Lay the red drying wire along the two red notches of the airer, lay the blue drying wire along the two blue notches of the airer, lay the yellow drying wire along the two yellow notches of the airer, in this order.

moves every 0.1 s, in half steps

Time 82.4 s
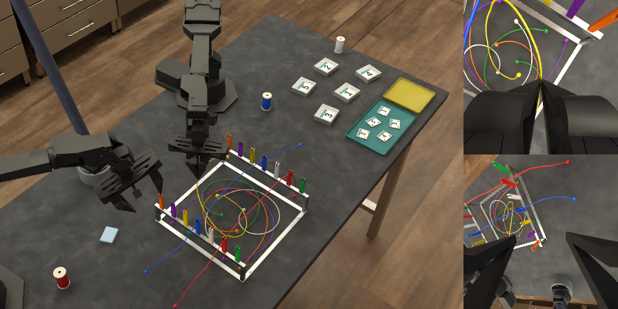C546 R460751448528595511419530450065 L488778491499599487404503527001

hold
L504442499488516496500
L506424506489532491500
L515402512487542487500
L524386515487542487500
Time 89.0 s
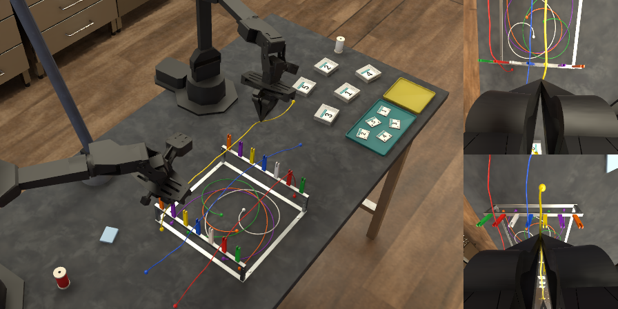C546 R475757454524595522420506559000 L530755522492596474425511565000

R500588468506504506500 L532594521513496506500
R501574464502506506500 L537576521
R504556461 L540558525508492497500
R504532461 L542538524
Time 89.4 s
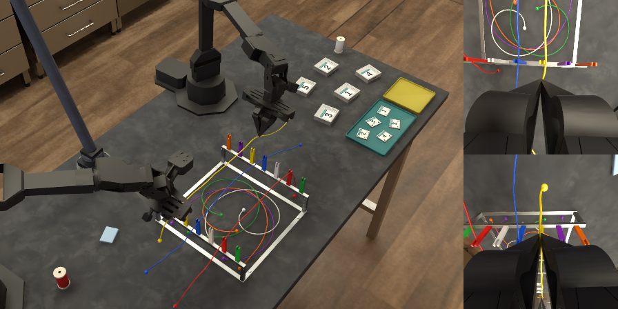C546 R474772454520594527419501559000 L530771522486597480426503567000

R506516460
hold
hold
hold
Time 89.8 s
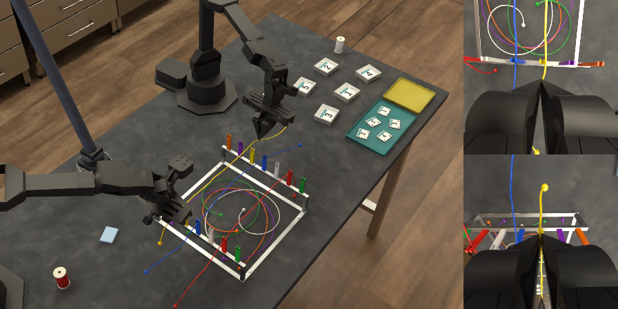C546 R474774454520594527419500559000 L530773522486597481425502566000

hold
hold
R505508458 L542506524
R507518458 L541510522
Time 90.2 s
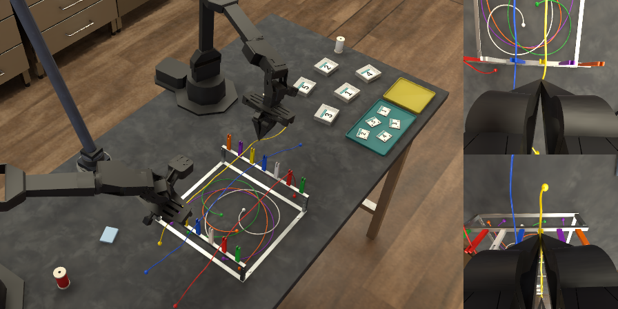C546 R474775454520594527419501559000 L530773522486597481425502566000

R506526456 L542516520501492497500
R506526456 L542522520
R507524458 L541524520
R506522460 L541522522
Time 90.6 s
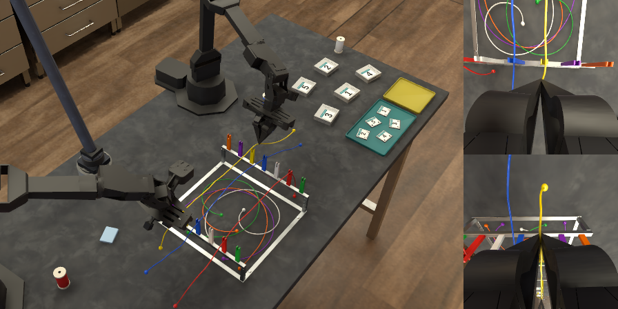C546 R474779454520594527419501559000 L530777521485597480425502567000

R508520460 L541520522
R508518460 L541520522
R506518460 L541520522
R506516460 L539518523
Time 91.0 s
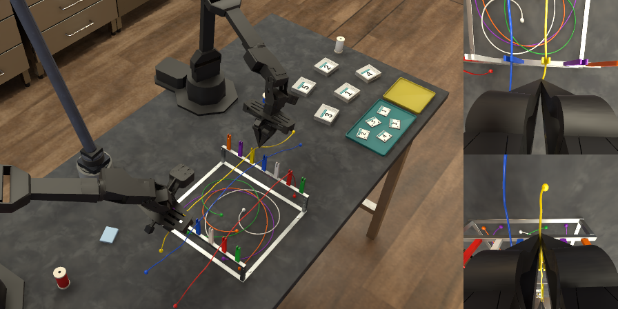C546 R474782454520594527419501559000 L530780521485597480425502566000

R504510463498506501500
L537504523
R503500465 L537500523
L537498523503492495500
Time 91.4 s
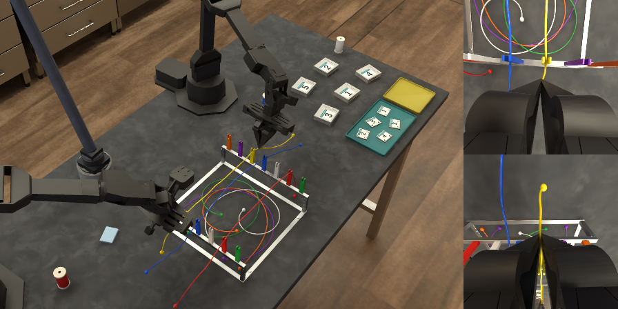C546 R474784454520594527419500559000 L530781521485597480425502566000

hold
hold
hold
hold
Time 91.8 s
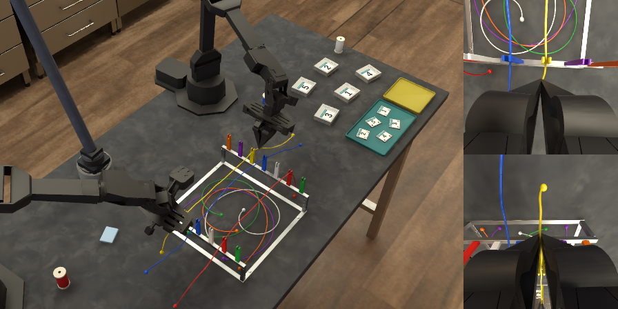C546 R474784454520594527419500559000 L530781521485597480425502566000

hold
hold
hold
hold
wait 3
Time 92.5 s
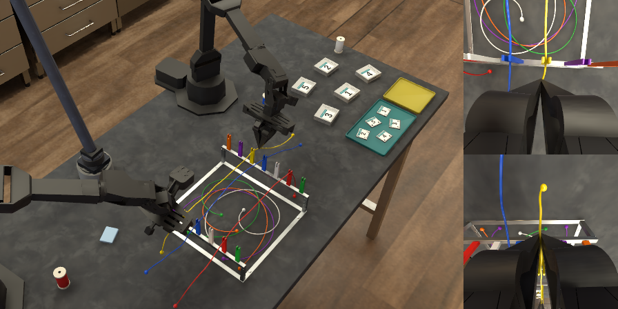C546 R474784454520594527419500559000 L530781521485597480425502566000

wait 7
L537498523
hold
hold
hold
hold
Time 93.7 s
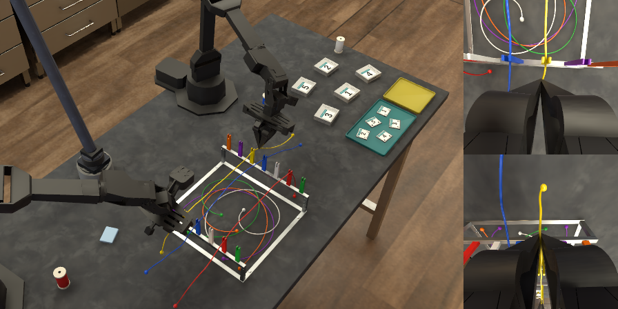C546 R474784454520594527419500559000 L530781521485597480425502566000

hold
R510486473499504496500 L530492513499492496500
R515474482502504493510 L522484503495492497510
R516468492503504491509 L515480495491492499509
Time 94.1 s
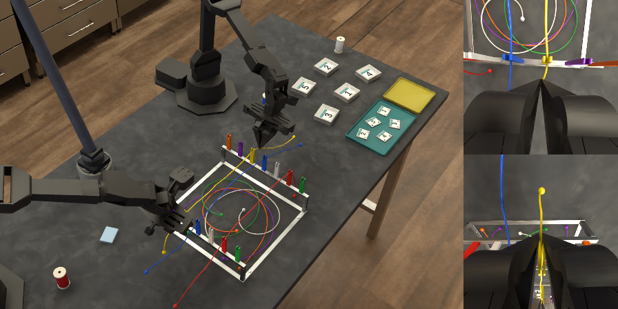C546 R475784453520594527419500559009 L532781522485597480424502565004

R519464500505504490519 L507478489490494501524
R515462512 L492478484
R513462515505500490500
R513466513505500490500
